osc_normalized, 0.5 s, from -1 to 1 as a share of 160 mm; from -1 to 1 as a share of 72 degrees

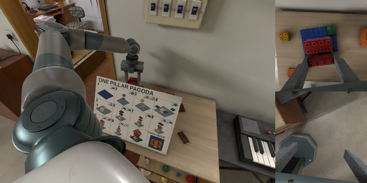R 432 -293 1105, 0 0 -100, 0 -100 0, 128. L 473 598 897, 0 0 -100, 68 -73 0, 63. Base. Head 52 45. Camera 103 65 1477, 43 56 -71, 79 -61 0

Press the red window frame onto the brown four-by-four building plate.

[-0.003, -0.004, 0.000, 0.000, 0.000, 0.000, -1.00, -0.003, 0.006, -0.051, -0.002, 0.001, 0.000, 0.17, 0.000, 0.000, 0.000, 0.000, 0.000]
